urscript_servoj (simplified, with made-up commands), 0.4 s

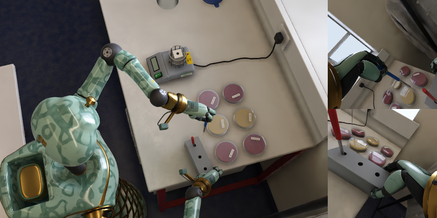R joints 91 34 60 98 42 32 -84, 467 -58 46, -3 34 -94, 99 12 1, 54, tips 13 6 105, 18 73 105, 4 73 105. L joints 124 43 74 113 -116 -54 67, 477 78 285, 33 -12 -94, -89 30 -35, 0, tips 16 -40 99, 18 -51 103, 3 -51 103. Torso joints 782. Camera 239 -284 1421, 10 35 -93, 96 -27 0
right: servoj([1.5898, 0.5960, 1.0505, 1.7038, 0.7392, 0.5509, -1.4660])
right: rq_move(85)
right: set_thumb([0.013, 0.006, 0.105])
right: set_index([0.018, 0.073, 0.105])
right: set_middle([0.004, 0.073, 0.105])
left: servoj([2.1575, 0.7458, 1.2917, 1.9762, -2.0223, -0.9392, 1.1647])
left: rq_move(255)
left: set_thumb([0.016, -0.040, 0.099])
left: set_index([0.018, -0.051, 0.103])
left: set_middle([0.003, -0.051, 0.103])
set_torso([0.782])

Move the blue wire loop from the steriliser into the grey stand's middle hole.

right: servoj([1.5868, 0.5965, 1.0517, 1.7033, 0.7345, 0.5504, -1.4641])
right: rq_move(131)
right: set_thumb([0.013, 0.017, 0.104])
right: set_index([0.018, 0.066, 0.105])
right: set_middle([0.004, 0.069, 0.105])
left: servoj([2.0812, 0.5582, 1.2908, 2.0304, -2.1869, -0.9586, 1.3851])
left: set_thumb([0.016, -0.047, 0.096])
left: set_index([0.018, -0.046, 0.102])
left: set_middle([0.003, -0.049, 0.102])
